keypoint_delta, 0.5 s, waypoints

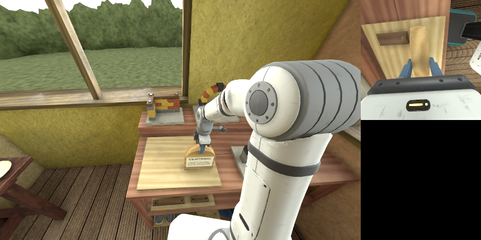R 110 549 433, -1 100 0, 5 0 -100, 43. Base. Head 8 39. Camera 753, 0 63 77, 100 0 0

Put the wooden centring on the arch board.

R500494499499500518501501484 B500500500
